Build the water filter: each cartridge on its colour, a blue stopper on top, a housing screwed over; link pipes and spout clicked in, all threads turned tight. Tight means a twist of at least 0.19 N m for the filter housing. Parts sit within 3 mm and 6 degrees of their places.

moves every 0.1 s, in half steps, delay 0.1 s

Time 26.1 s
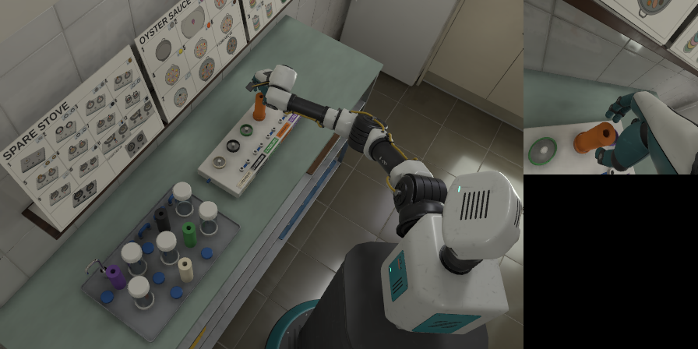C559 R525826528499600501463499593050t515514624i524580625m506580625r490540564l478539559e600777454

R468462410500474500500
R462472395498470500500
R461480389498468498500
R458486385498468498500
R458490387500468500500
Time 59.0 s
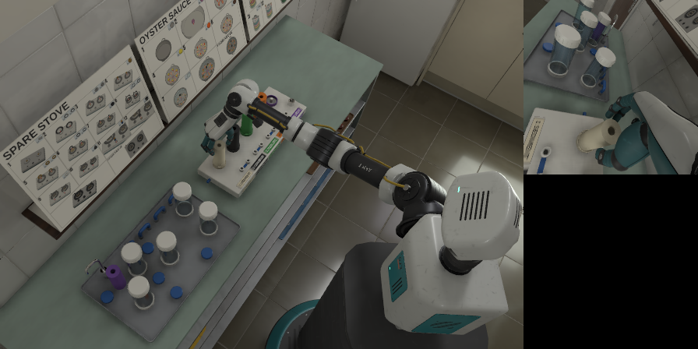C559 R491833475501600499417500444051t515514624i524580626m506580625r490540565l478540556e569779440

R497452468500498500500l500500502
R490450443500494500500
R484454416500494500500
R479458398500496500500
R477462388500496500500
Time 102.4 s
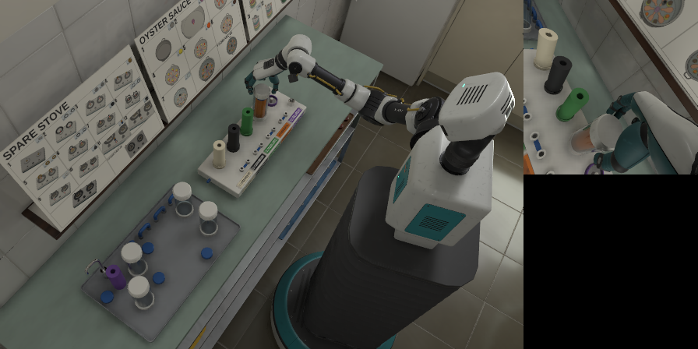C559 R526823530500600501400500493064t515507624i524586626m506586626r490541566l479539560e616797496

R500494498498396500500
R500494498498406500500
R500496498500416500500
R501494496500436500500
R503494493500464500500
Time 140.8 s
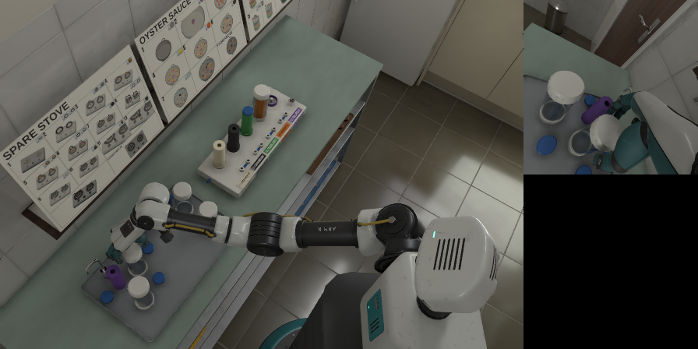C559 R431833380500600500417500444066t515506624i524587625m506587625r490540566l479539560e526780373

Rt500513500i500488500m500488500
hold
Rt500512500i500488500m500488500
Rt500503500i499500500m500500499
Rt501511499i499498500m500498499r500501498l500501498
Rt502520497i499494499m500494498r500500497l500500497
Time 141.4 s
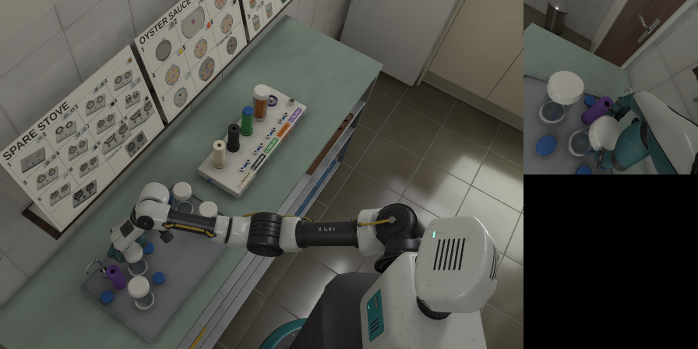C559 R431833380500600500417500444053t515511625i524579626m506580625r490540566l479539560e526780373

R504488497t502521497i499491499m500491498l501500497
R506474499t501521497i499488499m500488498r500500497l501500497
R509454507r500500497
R517434515l500500498
R529420529500498498500i499489498r500500497l500500498
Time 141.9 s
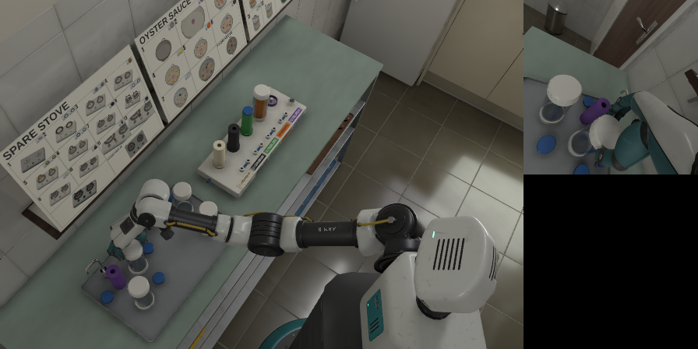C559 R432828381500600500417500444051t515514624i524579626m506580625r491540561l479539555e527781373

R545418547
R555422560500498500500t501521496r500500497l500501498
R560430565500498500500
R560430567
R560432567500498498500r499501499l500501498
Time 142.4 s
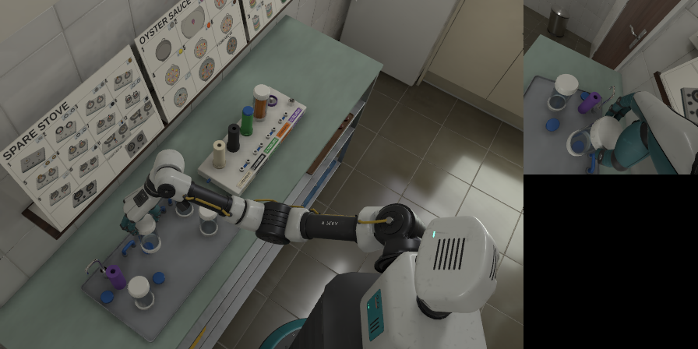C559 R443810394499600500418500443050t515514624i524578625m506580625r491540558l479540553e532785384

R562434566500498498500
R564436568
R565438570r500501499l500501499
R567440572
R566444568
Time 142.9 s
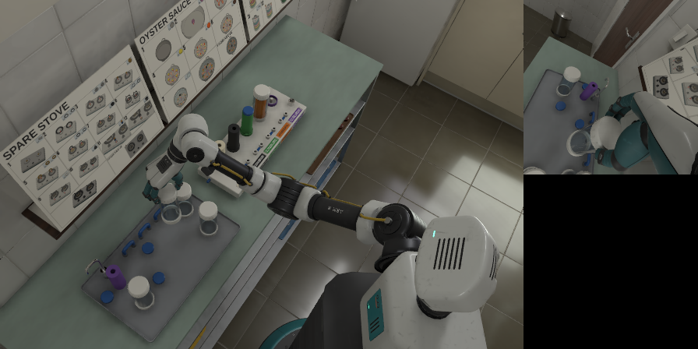C559 R459795412500600500419500442050t515514624i524578625m506580625r490541557l478541551e541784401

R566450566500498500500t500521497r500502499
R556462557
R542476544500498500500
R524490522500498498500
hold
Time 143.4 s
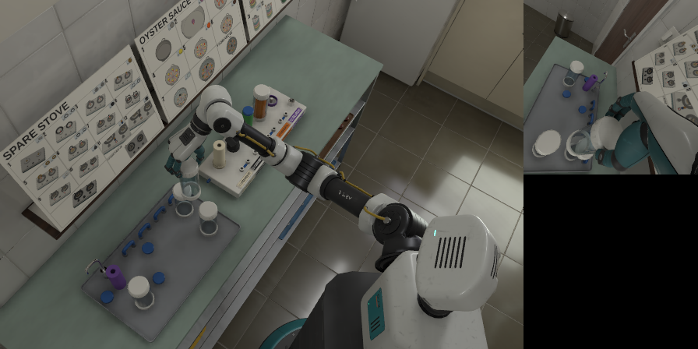C559 R472786426500600501419500441051t514513624i524578625m506579625r490543556l478542551e553778419

R502496500
R502496498
hold
hold
B500496498
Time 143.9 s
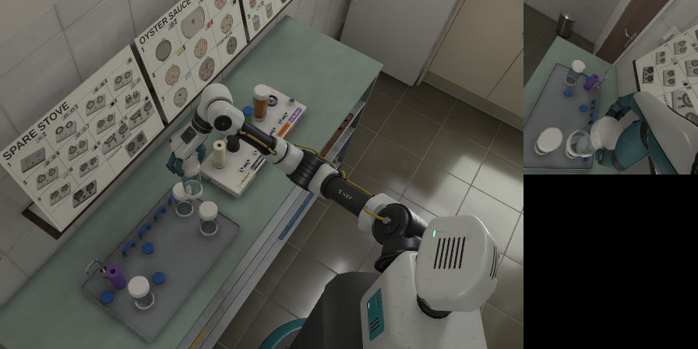C559 R472786427500600500420501441051t514513624i524578625m506579625r490543556l478542550e554778420

B500489494
B499481489
B499474484
R503498506498500500500 B498467480
B498461477
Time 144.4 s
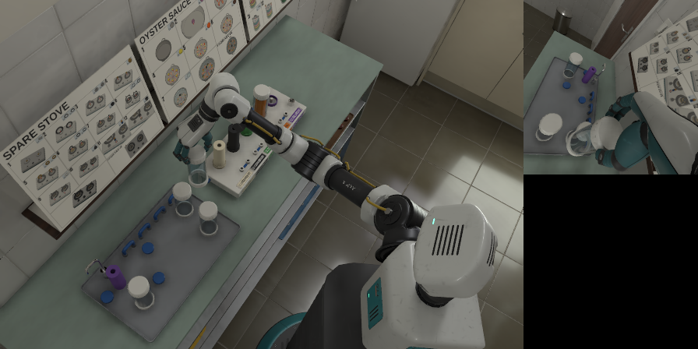C559 R477786440500600501418501443050t514513624i524578625m506580625r490543556l478542550e558777428

B498457474
B498453472
B497451471
B497451471
B497452471
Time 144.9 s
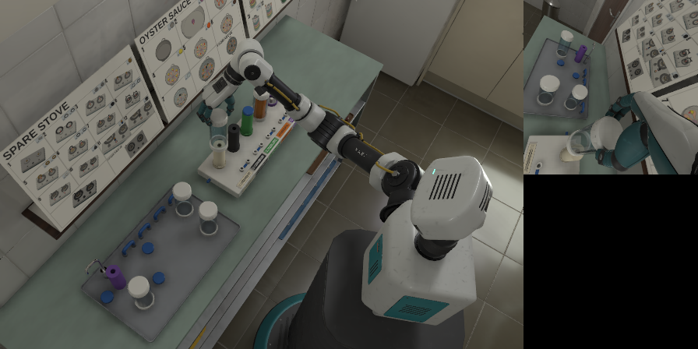C559 R492786474500600500413500452051t514513624i524578625m506579625r490543556l478542550e571777453

Rt502522497i499491499 B497454472
B498458475
B498463478
B499470482
B499476485
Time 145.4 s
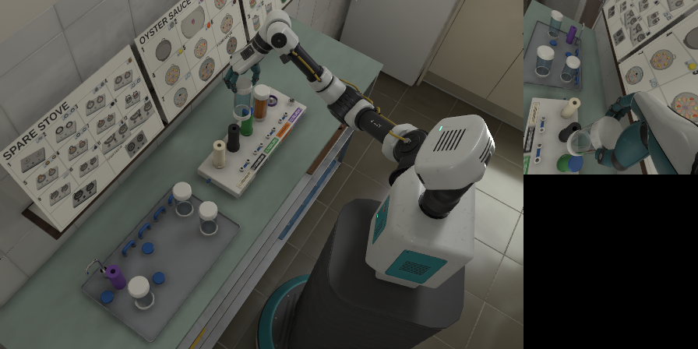C559 R509787505500600500408500460050t515514625i524578625m506580625r490543556l478542551e586778477

B500484490
B499492495
hold
hold
hold
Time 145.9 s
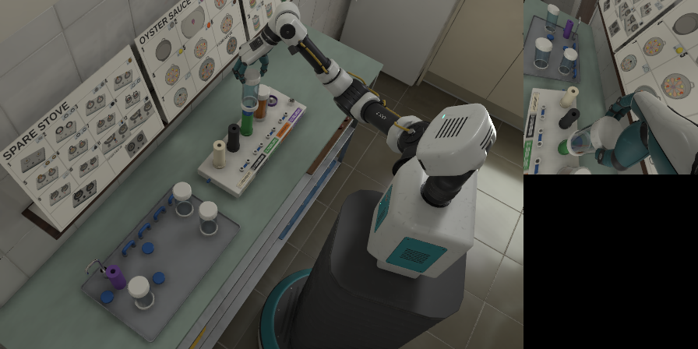C559 R514786512500600500408500462050t515514625i524579625m506580625r490543556l478542550e592778485

hold
hold
hold
hold
hold
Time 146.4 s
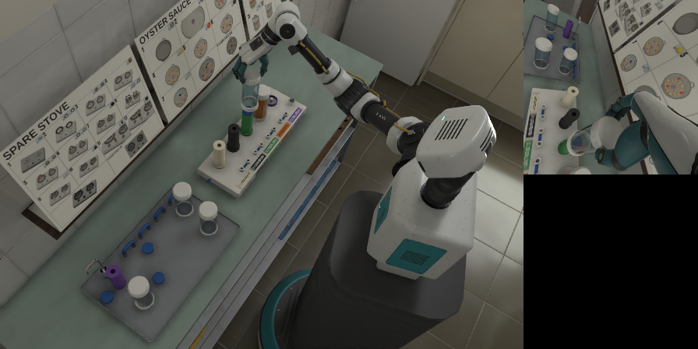C559 R514786512500600500408500462050t515514625i524579625m506580625r490543556l478542550e592777485

R500504488504500501500
R499514484507500503500
R500522486507500503500
R501522494
R502526498
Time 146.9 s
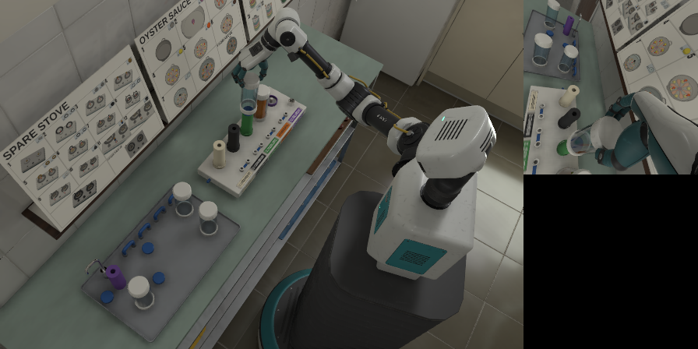C559 R514790510499600503407500462050t515514625i524579625m506580625r490543556l478542550e594780484

R502530498
R501540496
R501546496
R501552496
R502554498
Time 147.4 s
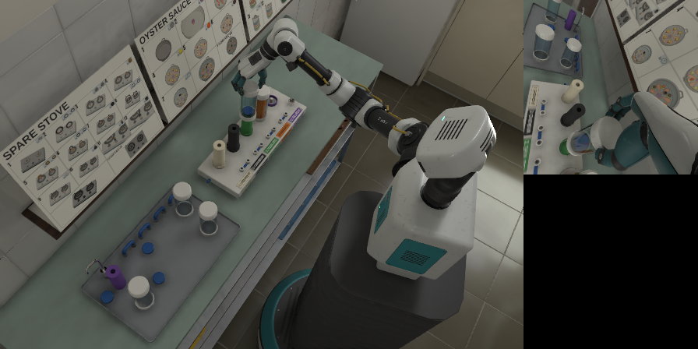C559 R514800510499600503407500462050t515514625i524579625m506580625r490543556l478542550e597784483

R502554498
R502554498
R501550496
R501544496
R502536498
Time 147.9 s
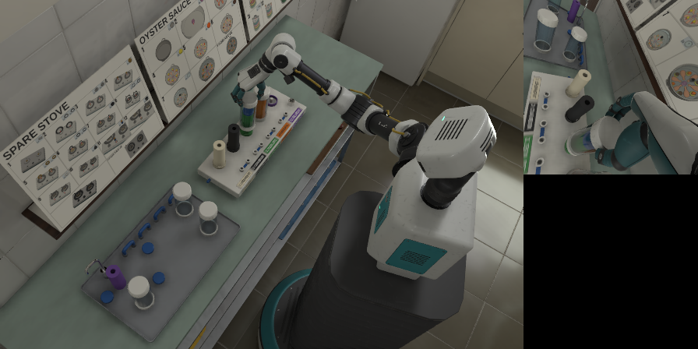C559 R514814510499600503408500462050t515514625i524579625m506580625r490543556l478542550e600789480

R502528498
R502518498
R502512498t500521496
R500506500498500498500
R500504502493500497500
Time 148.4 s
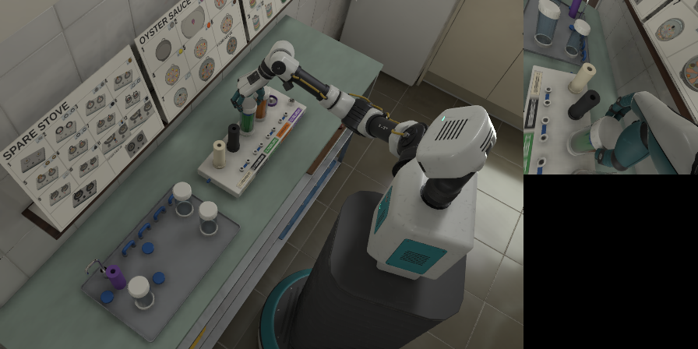C559 R514821511499600503407500462050t515514625i524579625m506580625r490543556l478542550e600791478

hold
hold
hold
R500496500500540500500
R500496498500580500500
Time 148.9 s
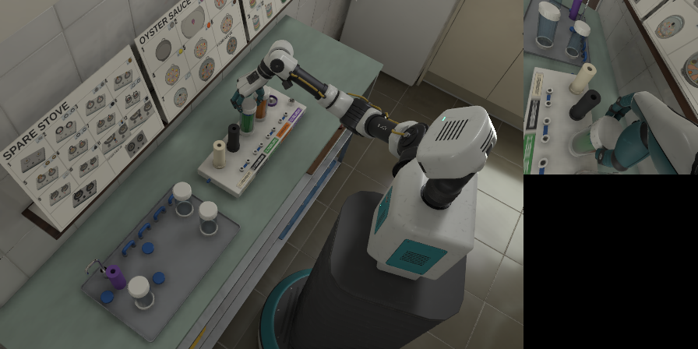C559 R514822511500600500407500463050t515514624i524579625m506580625r490543556l478542550e599791478

R500496498502604500500
R500496498502608500500
R500496498500610500500
R502496498500610500500
R502496498502610500500
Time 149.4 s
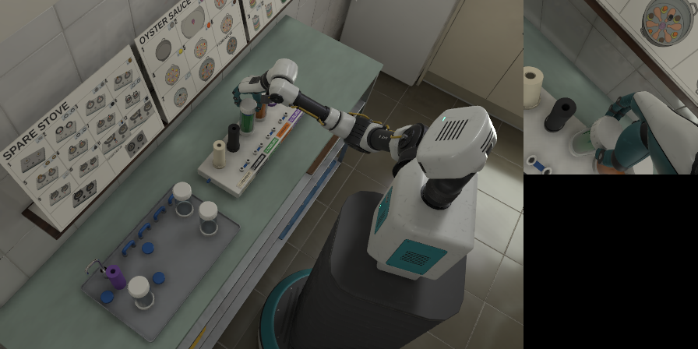C559 R514822511500600499412500548050t515514624i524579625m506580625r490543556l478542550e603801469

R502496498502612498500
R504496497502612498500
R504496497502610498500
R504496497502610498500
R504496497500610498500
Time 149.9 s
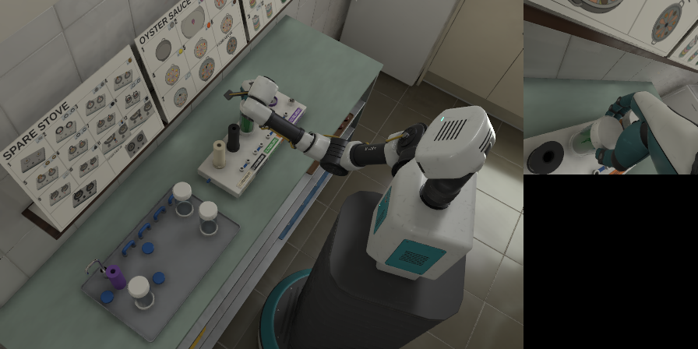C559 R513822511499600500488500599050t515514624i524579626m506580625r490543556l478542550e584806451

R504496497500610498500
R503496495500606498500
R505496495500572498500
R505496495500532498500
hold
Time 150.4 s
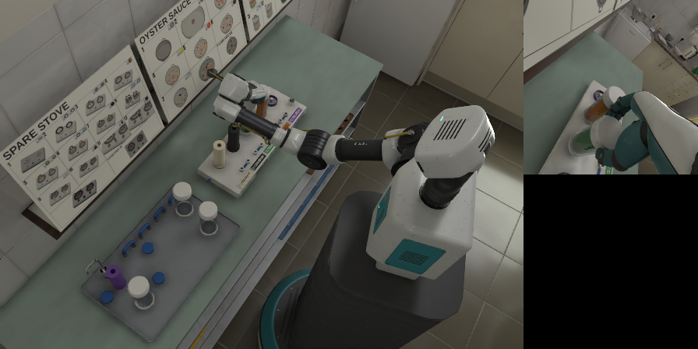C559 R513822511500600501562500579050t515514624i524579626m507580625r490543556l478542550e564793448

hold
R503496495498500500500t500516498i499492499m499490498
Rt500506500i500497500m500496500
Rt500499500i500501500m500501500
Rt500497500i500503500m500503500
Rt499495500i500505500m500505500
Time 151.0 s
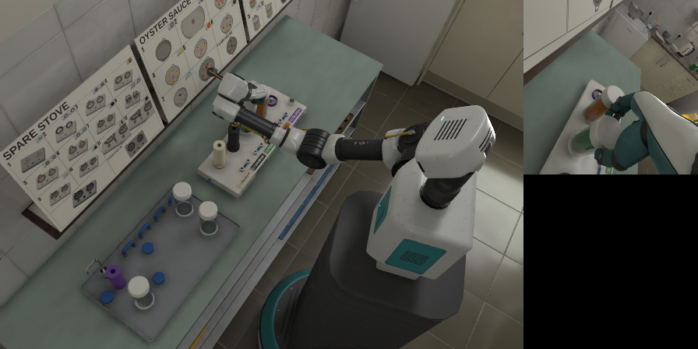C559 R513822511500600500563500578053t516513625i525581626m507582626r490543556l478542550e564792448

Rt499494500i499506500m500506500r500499502l500499501
Rt499496500m500503500r500498506l500498505
Ri499502500r500499505l500498504
R502498498500494500500r500499503l501499506
R502498498500462500500i500499500r500498504
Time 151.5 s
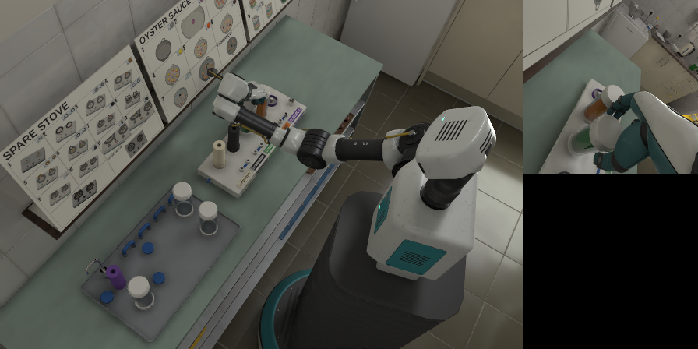C559 R514822511500600500563500578064t515507625i524587626m507587626r490541561l478540555e564792448

R502498498500424500500m500499500l501500504
R504496497500398500500l500500502
R504494497500392500500r500500502
R504496497500392500500l500500501
R502496498500392502500t500501500r500501501
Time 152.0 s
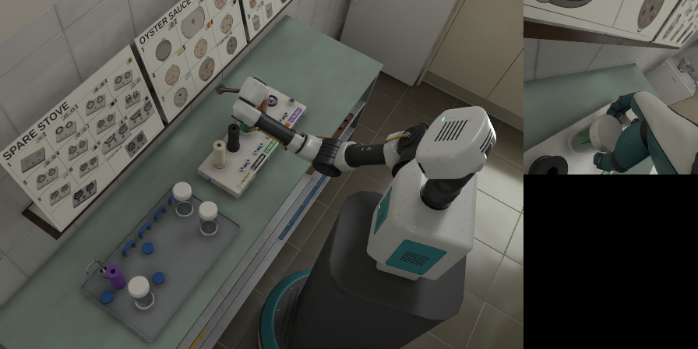C559 R514822511501600500497500600064t515507625i524586626m507586626r490539565l478539559e577803448

R500498498500392502500r500501501
R499496496500390502500
R501496496498392500500
R501496496498392500500
R502496498498392500500
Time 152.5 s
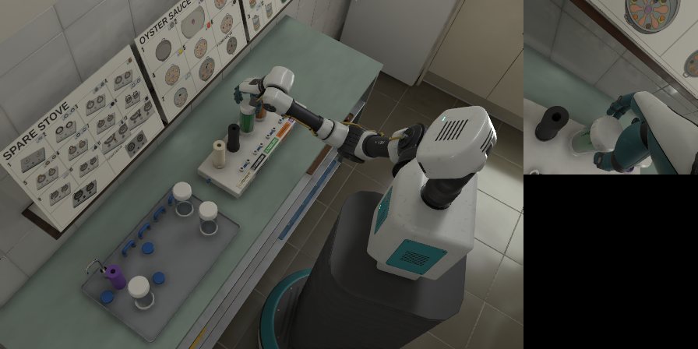C559 R514822511501600501418501557063t515508625i524586626m507586626r490540566l479540560e598805462

R502496498498390500500
R500496500498394502500
R500494500496396503500
R500494500496396501500
R500494498498396500500
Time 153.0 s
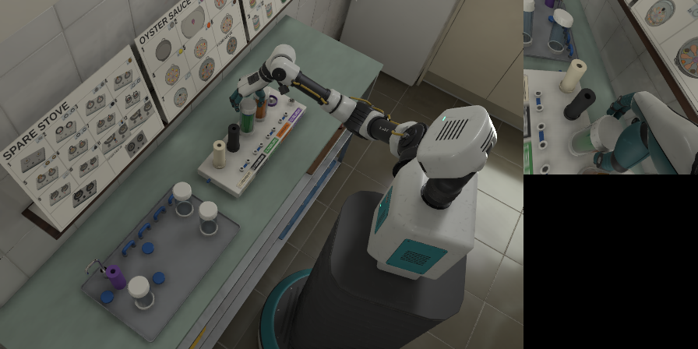C559 R514822511500600501405501470063t515508625i524586626m507586626r490540566l479540560e602793477

R499496496498404500500
R502496498500416500500
R502494498500426500500
R501494496500446500500
R503494493
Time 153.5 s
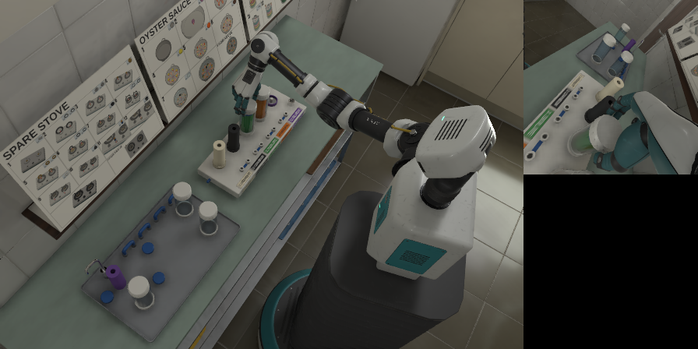C559 R513822511500600500450500414063t515508625i524586626m507586626r490540566l479540560e579780477

R505496495502494500500
hold
hold
R502496498500500500500t500508500i500493500m500491500
Rt500512500i500489500m500488500
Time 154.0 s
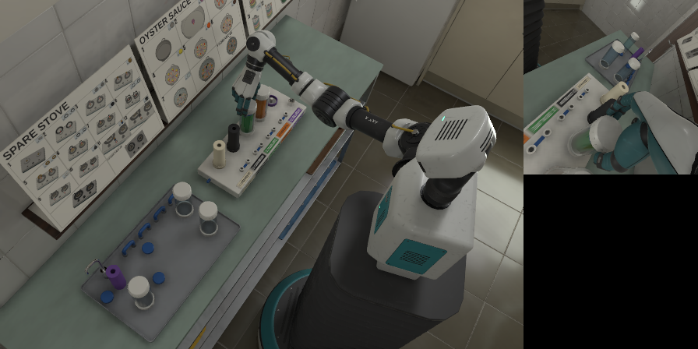C559 R514822511500600500455500411063t515508625i524586626m507586626r490540566l479540560e575776476

Ri500489500m500488500
Rt500500499i500500499m500499499
R503496495t500506499i499499499m500498498r500500499l500500499
Rt501512499i499497499m500496498r500500497l500500497
R502496498500508500500t501514499i499495500m500494499l501500497
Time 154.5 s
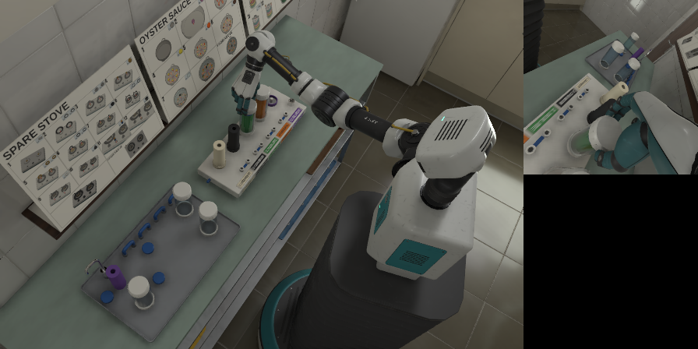C559 R514822511500600500455500411053t515512624i524580625m507579625r490540565l479540559e574776476

R502496498500534500500r500500497
R503496495502558500500t501514499i500493500m499492499r500500497l501501498
R503496495502574500500l500500498
R503496495500586500500r500500497l500500498
R501496496498598502500r500500497l500500498
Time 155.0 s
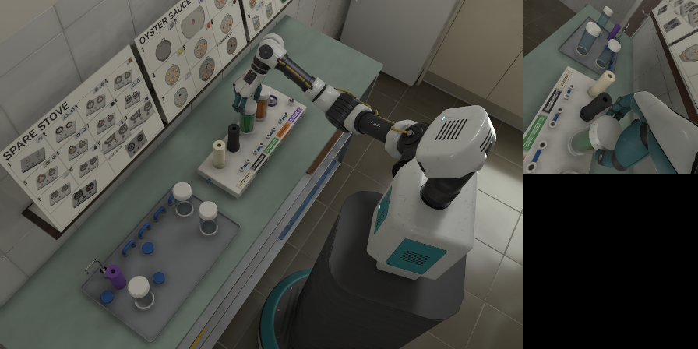C559 R514822511501600501424501435051t514513625i524580626m506579626r491540561l479540555e587785478

R501496496500602502500
R501496496500604500500r499501497l500501498
R501498496500604500500
R501498496500608500500
R501498496502610500500t503514498r500501499l500501498
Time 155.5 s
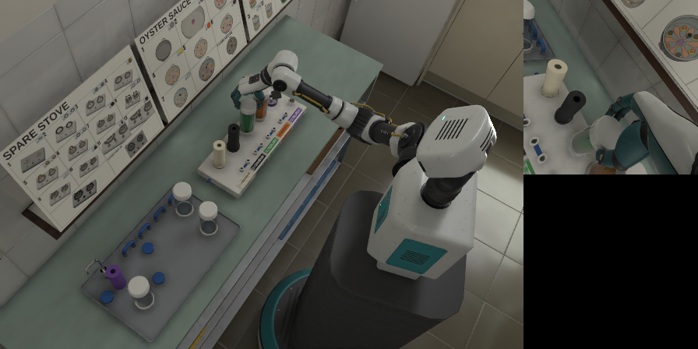C559 R514822511500600500401500517051t513513625i524580626m506579626r490541557l478541552e605797475

R501498496502610500500
R501496496502610500500
R501498496502610498500t504513499i499493499r500502499
R501498496500610498500
R501496496500610498500
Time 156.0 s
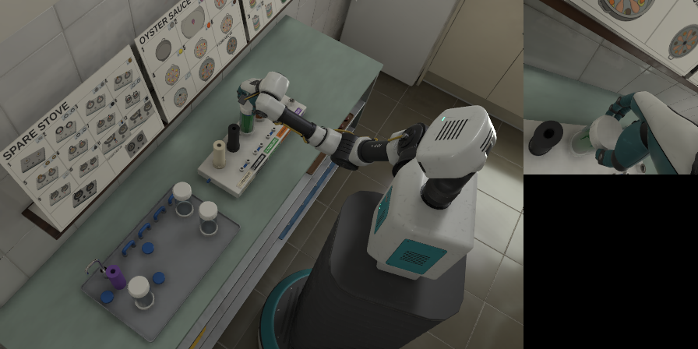C559 R514822511499600500455500589051t515514624i524580626m506580626r490542556l478542551e593807457

R499496496499610496500
R499496496499610496500
R499496496499610496500
R499496494502604498500
R501496494502568498500
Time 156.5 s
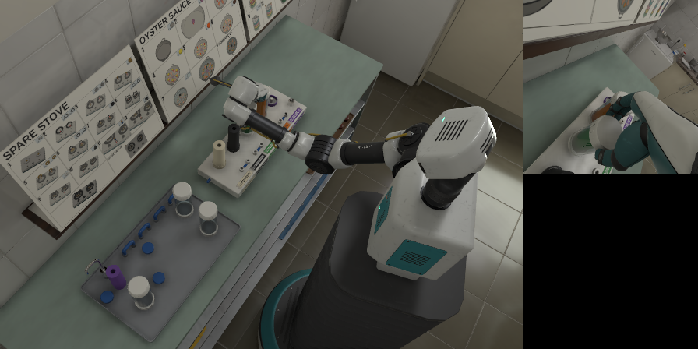C559 R514822511499600499544501590051t515513625i524580625m506579626r490543556l478542551e570799448

R501496494500530498500
R501496496
hold
Rt501513498
Rt500507499i500496500m500496499
Rt499500500i500499500m500499500
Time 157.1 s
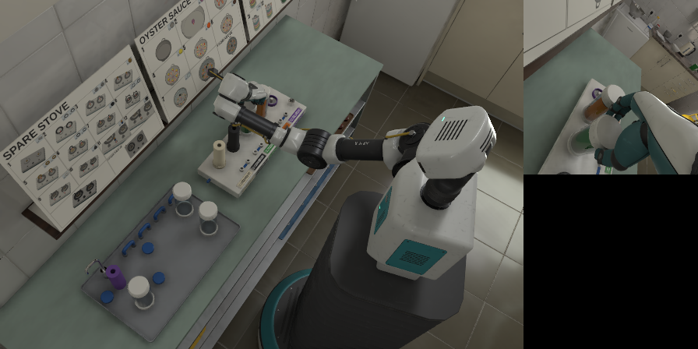C559 R514822511500600499563500578051t516513625i524580625m506579626r490543556l478542551e564792448

Rt500498500i500502500m500502500
Rt500496500i500504500m500504500
Rt500494500i500506500m500506500r500499502l500499501
Rt500496500m500506500r500496503l501498505
Ri500502500m500503500r500499505l500499504
Ri500499500r500499503l501498504
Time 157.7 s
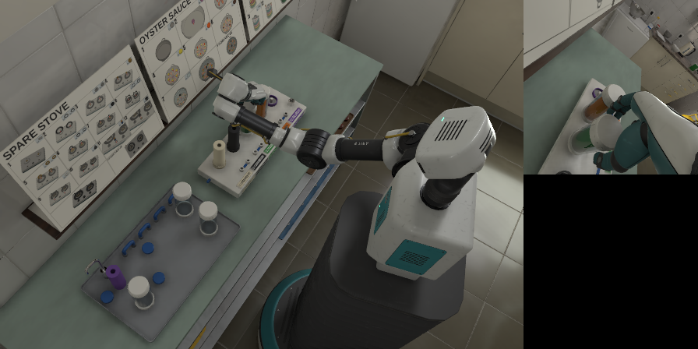C559 R514822511500600499562500578064t515508625i524587626m506587626r490541558l478540553e564792448

R502496498500478500500r500501505l500499504
R502496498500438500500r500499505l501499504
R502496498500406502500
R504496497502394502500r500500502
R504496497502392502500r500500501l500500501
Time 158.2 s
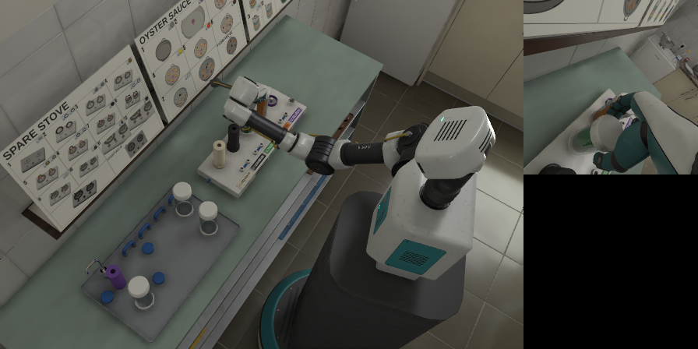C559 R513822511500600499523501597064t515507625i524586626m506587626r490540565l479539559e571799448

R502496498500392500500r500500501
R500496498500392500500
R500496498500392500500
R502498498500390500500
R502496498498392502500
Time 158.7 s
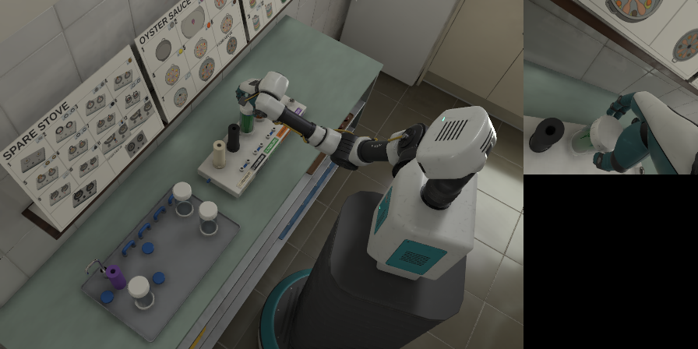C559 R514822511501600501435500576064t515507625i524586626m506587626r490540566l479539559e592807457

R502496498498394502500
R502496498498392500500
R502496498498394500500
R500496498496394501500
R500494500496396501500
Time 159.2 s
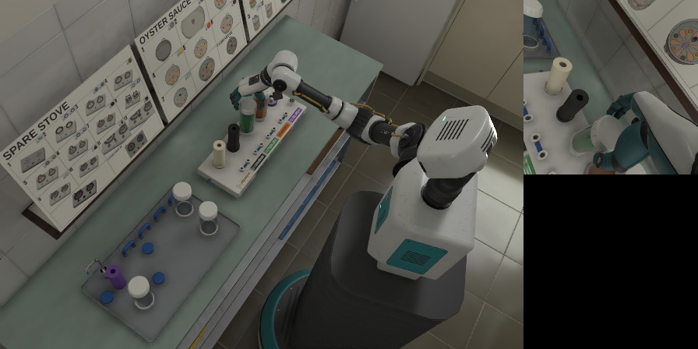C559 R514822511501600501400501494064t515507625i524586626m506587626r490540566l479539559e604797475

R500494500498396500500
R500494498498400502500
R499496496498412502500
R502496498500422500500
R503494495500436500500
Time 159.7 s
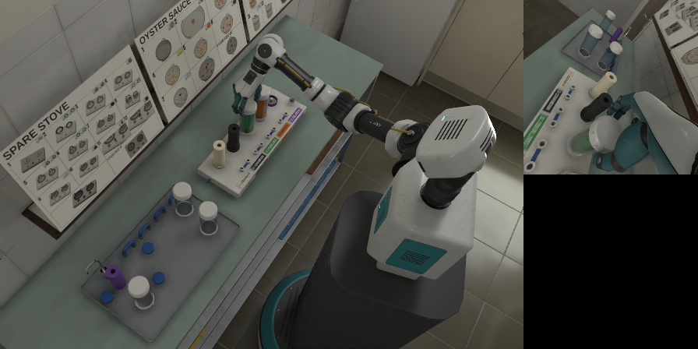C559 R513823511500600500436500423064t515507625i524586626m506587626r490540566l479539559e585784478

R503494493500464500500
hold
hold
R504496497502500500500
hold
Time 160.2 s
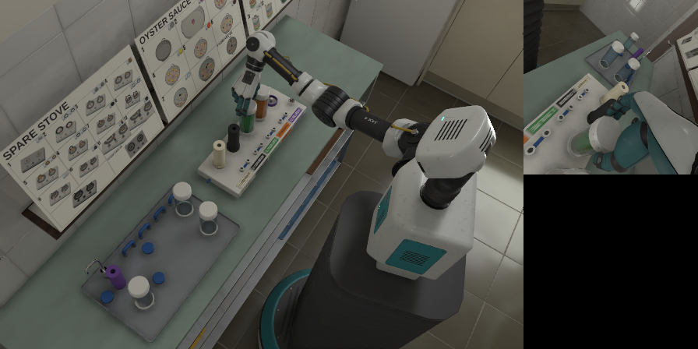C559 R514822511500600500455500411064t515507625i524586626m506587626r490540566l479539559e575776476

Rt500503500i500497500m500496500
Rt500512500i500489500m500488500
Ri500489500m500488500
Rt500501500i500493500m500493499
Rt500504500i500501500m500501499
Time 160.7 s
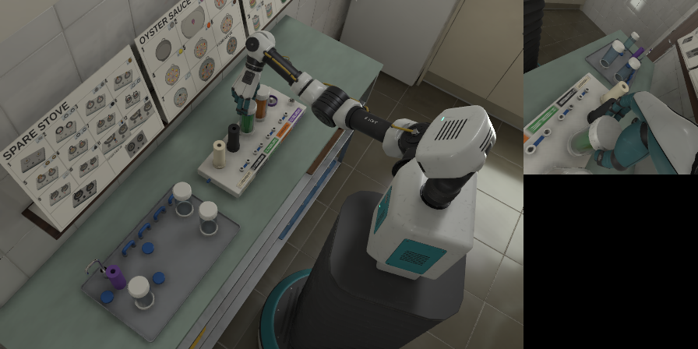C559 R513822511500600500455500411053t515510625i524579626m506579626r490540566l479539559e574776476

Rt500509499i499499499m500499498r500500497l500500498
R504496497500502500500t500514498i499498499m500497498l501500497
R502496498500522500500
R501496496500548500500t501514498i500493499m500493499r500500497l501501497
R503494495500568500500t501513499m500492499
R503494495500582500500r500500497l500500498
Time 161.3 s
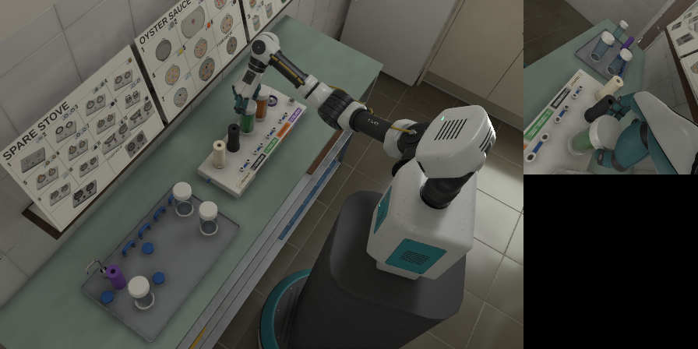C559 R514823511500600501438501422052t515513624i524580625m506580625r490540562l479539556e580781477

R501496496500594500500r500500497l500500498
R501496496500602502500
R501496496500604502500t502514499i499494500m500493499r500501497l500501498
R501496496500604500500
R501496496500606500500
